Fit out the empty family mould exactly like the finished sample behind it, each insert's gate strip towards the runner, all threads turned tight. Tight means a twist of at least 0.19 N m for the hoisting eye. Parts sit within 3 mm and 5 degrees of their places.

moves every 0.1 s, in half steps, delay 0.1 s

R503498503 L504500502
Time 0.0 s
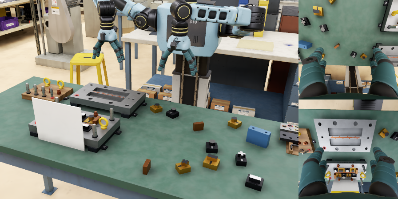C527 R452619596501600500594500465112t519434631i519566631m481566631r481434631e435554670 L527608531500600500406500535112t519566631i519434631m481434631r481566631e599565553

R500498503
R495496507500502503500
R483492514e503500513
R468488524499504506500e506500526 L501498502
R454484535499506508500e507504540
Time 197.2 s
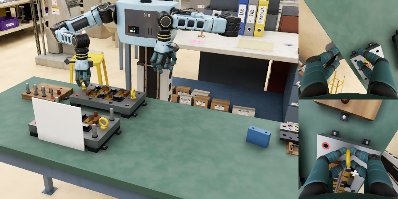C527 R417661613499600498529502596003t519490630i519510630m481511629r481491630e377612679 L513629586501600500434501425043t518529631i519470631m481470631r481530631e587582599

R503502503499640498500 L419500505498376501500
R503502503499642498500 L419500505498376501500
R503502503497642497500 L419504505498376501500
R504502502497642497500 L416512505498378501500
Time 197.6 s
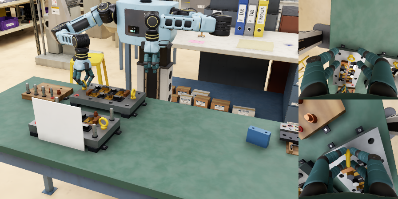C527 R417661613499600499583502556003t519490630i519510630m481511629r481491630e378614679 L501629587501600500488500401043t518529631i519470631m481470631r481530631e578580594

R504502502497640497500 L417524506498378501500e422490474
R504502502497640497500e507516499 L421542505498380501500e424500477
R503502500497638497500 L430560503498384501500
R503502500497624497500 L446578503498392501500
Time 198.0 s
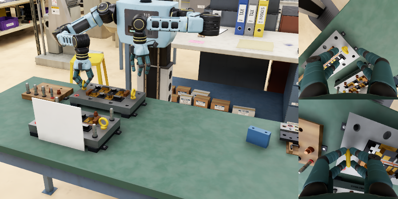C527 R417661614499600499597501474003t519490630i519510629m481511630r481491630e380617680 L486635587501600500559499419043t518529631i519470631m481470631r481530631e562579588

R501502502499604498500 L463586502498402501500
R501502502499570498500 L478580502500422503500
L491564502500444503500
L498540501500468503500
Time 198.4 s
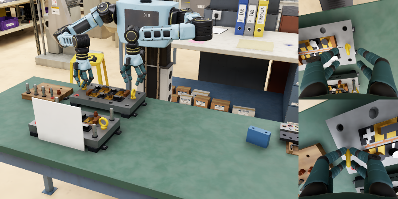C527 R417661614499600499575500434003t519490630i519510629m481511630r481491630e380619680 L481647587501600501589500455043t518529631i519470631m481470631r481530631e557584587

L501520502498484501500
hold
hold
hold
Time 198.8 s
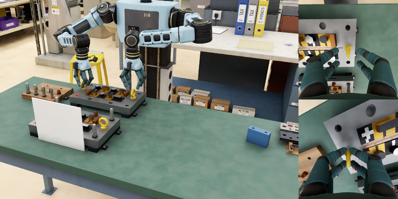C527 R417661614499600499574500432003t519490630i519510629m481511630r481491630e381619680 L481650587500600500592500461043t518529631i519470631m481470631r481530631e557586587

hold
R501498502
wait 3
R501502502500498500500t500508496i500488494m500487494r500512494 L501512502
R501502502500496500500t500501499i500498499m500498499r500502499 L500526500
R501502502500494500500t500498500i500502500m500502500r500498500 L500542500
R501502502500494500500t500496500i500503500m500504500r500496500 L502550499
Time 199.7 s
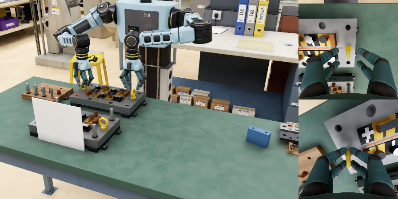C527 R417661614499600499574500433005t519490630i519511630m481512630r481490630e381619680 L481651587500600500592500461043t518529631i519470631m481470631r481530631e557586587

R501502502498492501500t500491500i500508500m500508500r500491500 L500546500
R501500502498490501500t500482501i500519501m500518501r500480501 L501536502
R501498502500488500500i500516501m500514501r500483501
R501496502500484500500r500489501 L503510503
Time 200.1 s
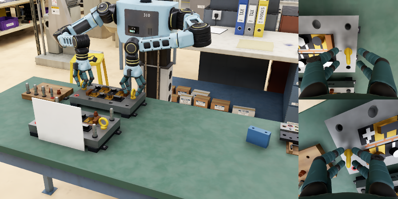C527 R417661613499600499577500436022t519480630i519519630m481520630r481481630e380619680 L481659587501600500592500461043t518529631i519470631m481470631r481530631e556590587

R501498502501476502500
R501498502501464502500m500502500
R503498500501446502500r500499500
R503496500501426502500
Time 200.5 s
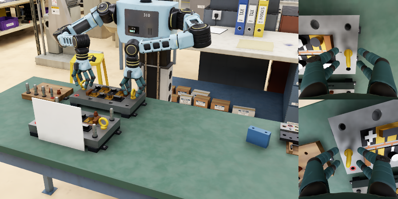C527 R417661614498600499584501446043t519470631i519529631m481529631r481471631e380618680 L481660587500600500592500461043t518529631i519470631m481470631r481530631e556590587

R501498502501400502500
R501498502501380502500 L501498502
R501498502501364502500
R501498502503358503500
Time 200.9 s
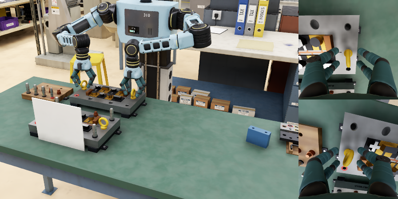C527 R417661613499600499600501492043t519470631i519530631m481530631r481470631e379616680 L481660587500600500592500461043t518529631i519470631m481470631r481530631e556590587

R501498502503354503500
R501498502503354503500
R501498502503354503500
R501498502501354502500
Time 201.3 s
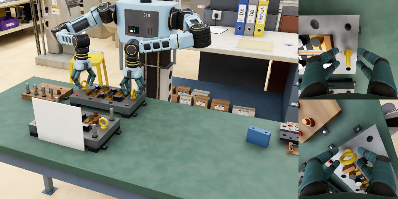C527 R417661613499600499576502565043t519470631i519530631m481530631r481470631e378613679 L481660587500600500592500461043t518529631i519470631m481470631r481530631e556590587

R503498503501354502500
R501498502501354502500
R501498502501354504500
R501498502501354504500
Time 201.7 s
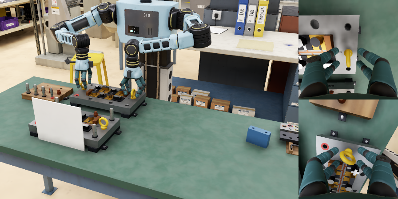C527 R417661613499600499495501600043t519470631i519530631m481530631r481470631e377610679 L481660587500600500592500461043t518529631i519470631m481470631r481530631e556590587

R503500503501354504500
R501498502503354503500
R501500502503354503500
R501498502501354502500
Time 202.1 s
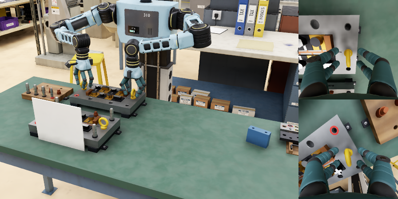C527 R417661613498600499431500573043t519470631i519530631m481530631r481470631e377609679 L481660587500600500592500461043t518529631i519470631m481470631r481530631e556590587

R501498502501354502500
R501498502503354503500
R501498502503354503500
R501500502503354503500
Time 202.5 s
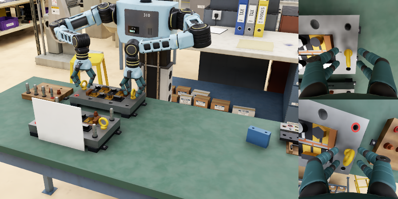C527 R417661613499600498400499500043t519470631i519530631m481530631r481470631e376607678 L481660587500600500592500461043t518529631i519470631m481470631r481530631e556590587

R501498502503354503500
R500498503503354503500
R500498503503354503500
R501500502503354503500
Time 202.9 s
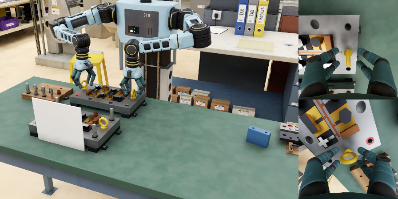C527 R417661613498600499431498428043t519470631i519530631m481530631r481470631e376605678 L481660587500600500592500461043t518529631i519470631m481470631r481530631e556590587

R501500502503354503500
R503500500503356503500
R501498502503372503500
R501498502501392502500
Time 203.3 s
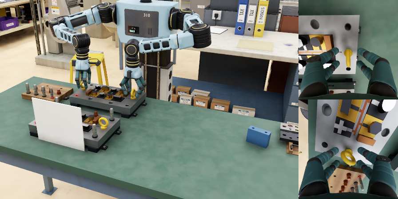C527 R417661613498600498504498400043t519470631i519530631m481530631r481470631e375604678 L481660587500600500592500461043t518529631i519470631m481470631r481530631e556590587

R501498502501430502500
R501498502501462502500
hold
hold
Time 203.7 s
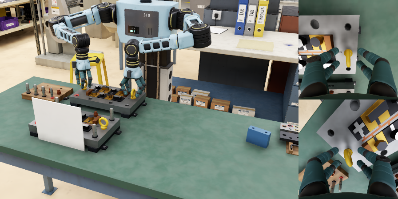C527 R417661613498600498550499413043t519470631i519530631m481530631r481470631e375603678 L481660587500600500592500461043t518529631i519470631m481470631r481530631e556590587

hold
hold
Rt500511500i500489500m500489500r500512500 Lt500489500i500512500m500512500r500488500
hold
Rt500512500i500489500m500488500r500513500 Lt500488500i500512500m500512500r500488500
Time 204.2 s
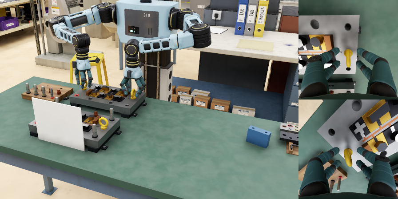C527 R417661613498600499551500414034t519475631i519526631m481526631r481475631e375603678 L481660587500600500592500461033t518525631i519475631m481474631r481526631e556590587

Rt500512500i500489500m500488500r500512499 Lt500489500i500512500m500512500r500488500
Rt500502499i500496499m500496499r500505498 Lt500497499i500506498m500505498r500494498
Rt500509496i500485494m500485494r500516493 Lt500489496i500518493m500517493r500482493
Rt500517491i500474486m500473485r500526485 Lt500498500i500504499m500504499r500496499
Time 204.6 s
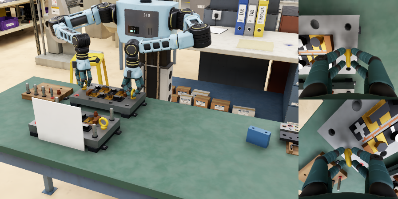C527 R417661613498600499551500414015t519484631i519515630m481516631r481487630e375603678 L481660587500600500592500461011t518514630i519487630m481486630r481514631e556590587

Rt500522489i500469481m500467480r500530481 Lt500490496i500516493m500515494r500484493
R503498503t500518491i500476485m500471482r500526484 Lt500483492i500527485m500525486r500473485
Rr500525484 Lt500479488i500532479m500531480r500467479
Lt500480489i500531480m500529481r500469480e494492499
Lt500481490i500529481m500528482e496478498
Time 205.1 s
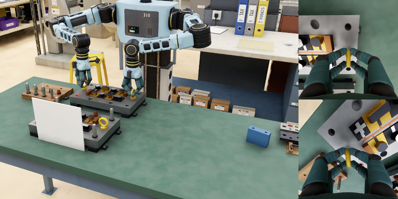C527 R417661613498600499551500414003t519488629i519508627m481512629r481493628e375603678 L481660587500600500592500461003t518510629i519490630m481491629r481510630e556590587

Re500498497 Lt500482490r500470481e492466499
R503498503499514498500 L501498502498514501500t500482491m500528483
R503498503499534498500 L501498502498534501500
R503498503499568498500 L501498502500566500500
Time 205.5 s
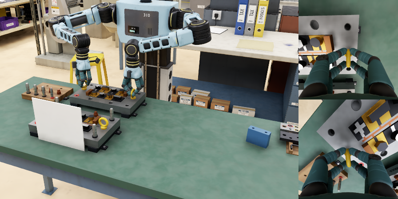C527 R417661613498600498548499412003t519488629i519508627m481512629r481493627e375602678 L481660587500600500591500458003t519510629i519490630m481491629r481510630e555586587

R501498502499600498500 L501500502500598500500
R501498502497624497500 L501500502500622500500t500483491i500528482m500527483r500471482
R501498502497638497500 L501500502500636500500
R501498502497642497500 L501500502500640500500
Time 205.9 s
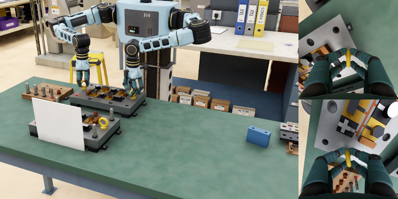C527 R417661613498600498497498400003t519488629i519508627m481512629r481493627e375603678 L481660587500600500558500418003t519510629i519490630m481491629r481510630e555586587

R501498502497644497500e502504499 L501500502500642500500
R501498502497644497500 L501500502500640500500
R501498502497644497500 L501500502500640500500
R501498502497644497500 L501500502500640500500e497496500
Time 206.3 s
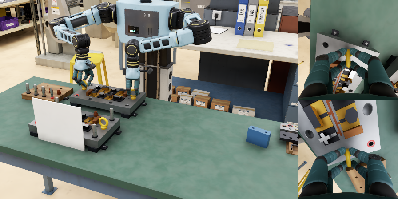C527 R417661613498600499427498432003t519488629i519508628m481512629r481493627e376605678 L481660587500600500484500401003t519510629i519490630m481491629r481510630e555586587

R501498502497644497500 L501500502498642501500
R503498503496644498500 L501500502498642501500
R503498503496644498500 L500500503498642501500
R503498503496644498500 L500500503499642498500
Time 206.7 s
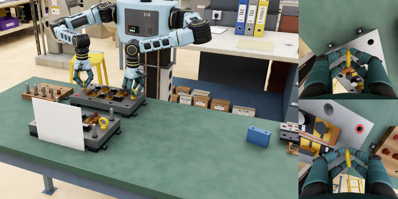C527 R417661613498600500400498505003t519488629i519508628m481512629r481493627e376606678 L481660587500600500419500441003t519510629i519490630m481491629r481510630e555586587

R503498503496644498500t499517492i500476484r500525483 L500500503499642498500
R503498503496644498500e501510502 L500500503500640500500e496496501
R503498503496644498500 L500500503500640500500
R503498503496644498500 L501500502500640500500
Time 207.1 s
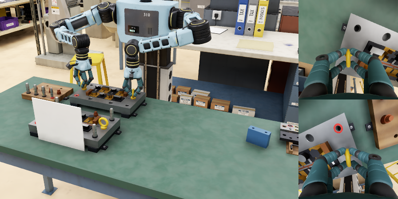C527 R417661613499600500433500575004t519488629i519508627m481512629r481493627e377608678 L481660587500600500401500515003t519510629i519490630m481491629r481510630e555586587

R503498503496644498500 L501500502500642500500
R503498503496644498500 L503500503500642500500
R503498503497642500500 L503500503500642500500
R503498503497642500500 L503500503500640500500e500496500
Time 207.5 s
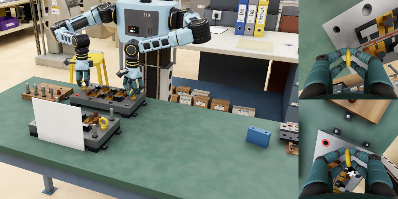C527 R417661613499600499507501600003t519488629i519508627m481512629r481493627e377610679 L481660587500600500441500580003t519510629i519490630m481491629r481510630e555585587

R503498503499644498500 L503500503500640500500
R503498503499644498500 L503500503500640500500
R503498503499644498500 L503500503500642500500
R503498503499644498500 L503500503500642500500
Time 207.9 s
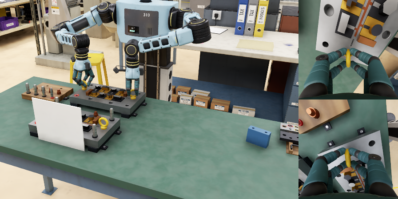C527 R417661613499600499576501565003t518488629i519508627m481512629r481493627e378612679 L481660587500600499514501599003t519510629i519490630m481491629r481510630e555585587

R503498503499644498500 L501500502500642500500
R503498503497644500500 L501500502500642500500
R503498503497644497500 L501500502500640500500e500496500
R503498503497634497500 L501500502500630500500
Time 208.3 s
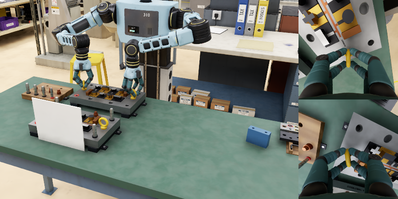C527 R417661613499600499600501492003t518488629i519508627m481512629r481493627e379615680 L481660587500600499580500560003t519510629i519490630m481491629r481510630e555585587

R501498502499616498500 L503500503500612500500e490484500
R501498502499584498500 L502500506499582498500e490476500
R501498502500548500500
hold
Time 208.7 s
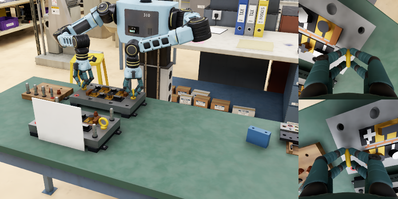C527 R417661613499600499577500436003t518488629i519508627m481512629r481493627e380618680 L481660587500600499600500506003t519510629i519490630m481491629r481510630e554583587

hold
L501500504500502500500
hold
hold
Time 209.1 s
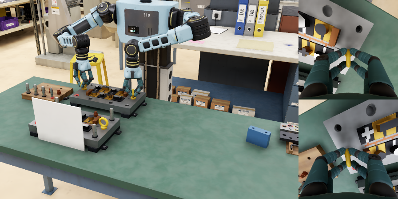C527 R417661613499600499574500432003t518488629i519508627m481512629r481493627e381619680 L481660587500600499600500500003t519510629i519490630m481491629r481510630e554582587

hold
hold
R504496502
hold
hold
L501498502500500500500t500484492m501528482r501470481
Rt500517492i500476484m500472483r500526482
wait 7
Rt500511495i500483490m500481490r500518489 L501498502500498500500t500489495i500520489m500519489r500480489
R504496502500496500500t500503499i500496498m500495498r500504498 L503500500501496502500t500497499i500505498m500505498r500495498
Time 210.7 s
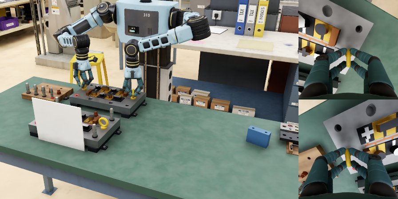C527 R417661613499600499574500432003t519488629i519508627m481512629r481493627e381619680 L481660587500600499600500500003t519510629i519490629m481491629r481510630e554582587

R504496502500494500500t500498500i500502500m500502500r500499500 L503500500501494502500t500501500i500498500m500498500r500502500
R504498502500492500500t500497500i500504500m500504500r500497500 L503500500500494500500t500503500i500496500m500496500r500503500
R504498502500492500500t500493500i500507500m500507500r500492500 L503500500500492500500t500506500i500492500m500493500r500507500
R503500500500490500500t500484501i500518502m500515501r500481502 L501500502500490500500t500519501i500481501m500482501r500518501
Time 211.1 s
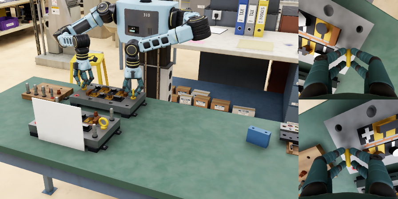C527 R417661613499600499576500435011t519484629i519512628m481516629r481488628e381619680 L481660587500600500600500504011t519514629i519487630m481487629r481514630e554582587

R501500502500488500500t500486501i500517503r500480502 L501500502500486500500t500517501i500484501r500516501
R501500502500484500500t500491501m500510501r500486502 L501498502500484500500t500511501m500488501
R501498502498476501500t500497501i500507502m500505501 L501498502500476500500
R501498502498464501500r500498501 L501498502500466500500
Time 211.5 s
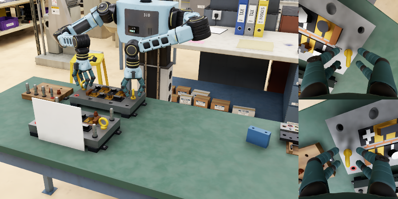C527 R417661613499600499580500440040t519471630i519527630m481528630r481471630e381618680 L481660587500600500599500511041t519530631i519472631m481472630r481529631e554582587

R501498502501446502500 L501500502500446500500
R501500502501426502500 L501500502500426500500
R501500502503402503500i500501500 L501500502498400501500
R503500503503380503500 L501498502498378501500
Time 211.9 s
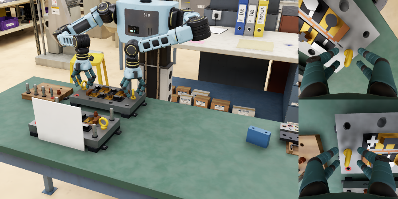C527 R417661613499600499595501468043t519470631i519529631m481530631r481470631e380617679 L481661587500600500592500540042t519530631i519471631m481471631r481530631e554582587

R503498503503364503500 L503498503498364501500
R501498502503356503500 L503498503500358500500
R501498502503354503500 L503500503501356502500
R501500502503354503500 L501500502501354502500
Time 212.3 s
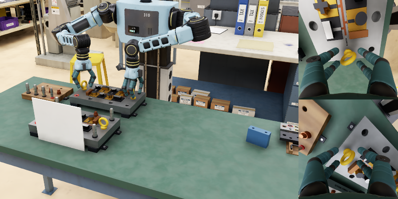C527 R418661613498600499592502540043t519470631i519530631m481530631r481470631e379615679 L481660587500600500541500591043t519530631i519471631m481471631r481530631e554583587

R501500502501354502500 L501500502500354500500e500496500
R501500502501354502500 L501498502500354500500
R501498502503354503500 L501498502500354500500
R501498502503354503500 L501498502498354501500
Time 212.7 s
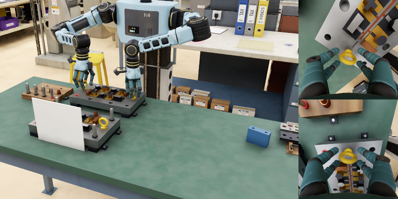C527 R417661613499600499535502594043t519470631i519530631m481530631r481470631e378612679 L481660587500600500462500593043t519530631i519471631m481471631r481530631e554583587

R501498502503354503500 L501498502498352501500
R501498502503354503500 L501500502500354500500
R503498503501354502500 L501500502500354500500e497498500
R503498503501354502500 L501500502500354500500
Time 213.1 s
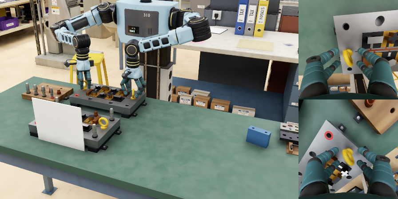C527 R417661613498600499456500590043t519470631i519530631m481530631r481470631e377610678 L481660587500600500407500536043t519530631i519471631m481471631r481530631e554583587

R501498502501354502500 L501498502500354500500
R501498502503354503500 L503498503500354500500
R501500502503354503500 L501498502500354500500
R501500502503354503500 L501500502500354500500e497498500
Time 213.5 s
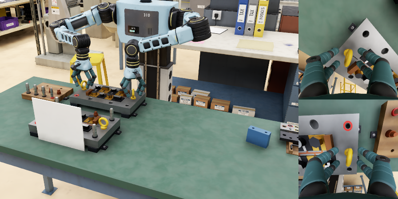C527 R417661613499600499405499530043t519470631i519530631m481530631r481470631e376608678 L481660587500600500409500458043t519530631i519471631m481471631r481530631e554583587

R501500502501354502500 L501500502500354500500
R501498502501354502500 L501500502500354500500
R501498502501354502500 L501498502500354500500
R501498502503354503500 L501498502500352500500e497498500
